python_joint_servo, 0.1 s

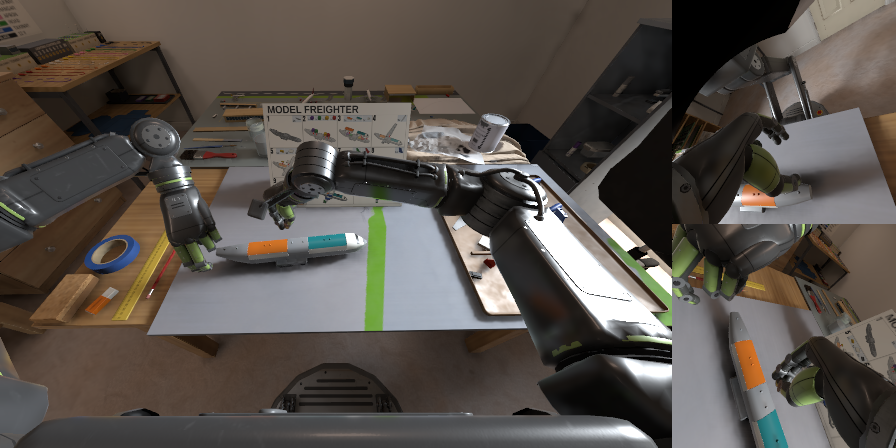R joints 82 10 -81 99 60 -70 41, 446 120 133, -1 0 -100, 67 75 -1, 0, tips 15 43 122, 25 50 125, 5 49 125, -10 42 61, -21 40 55. L joints 85 59 -82 97 122 -109 -109, 364 286 135, -1 1 -100, 90 43 0, 55, tips 15 -11 124, 23 -82 125, 6 -82 125, -10 -41 66, -22 -39 60. Torso joints 277. Base. Head 0 49. Camera 100 2 535, 65 0 -76, 0 -100 0
right.servo_j([1.436, 0.183, -1.414, 1.725, 1.047, -1.223, 0.724])
right.gripper.move(0.000)
right.move_thumb(0.015, 0.043, 0.122)
right.move_index(0.025, 0.050, 0.125)
right.move_middle(0.005, 0.049, 0.125)
right.move_ring(-0.010, 0.042, 0.061)
right.move_little(-0.021, 0.040, 0.055)
left.servo_j([1.480, 1.023, -1.436, 1.694, 2.134, -1.900, -1.906])
left.gripper.move(0.055)
left.move_thumb(0.015, -0.011, 0.124)
left.move_index(0.023, -0.082, 0.125)
left.move_middle(0.006, -0.082, 0.125)
left.move_ring(-0.010, -0.041, 0.066)
left.move_little(-0.022, -0.039, 0.060)
torso.move(0.277)
base.move(0.000, 0.000, 0.000)
head.move(-0.001, 0.860)

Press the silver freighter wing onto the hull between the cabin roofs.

right.servo_j([1.432, 0.224, -1.410, 1.764, 1.029, -1.247, 0.771])
right.move_thumb(0.014, 0.039, 0.123)
right.move_index(0.025, 0.052, 0.126)
right.move_middle(0.006, 0.052, 0.126)
right.move_little(-0.021, 0.041, 0.055)
left.servo_j([1.481, 1.022, -1.436, 1.695, 2.134, -1.900, -1.904])
left.gripper.move(0.056)
left.move_index(0.023, -0.081, 0.125)
left.move_middle(0.006, -0.083, 0.125)
left.move_little(-0.021, -0.039, 0.059)
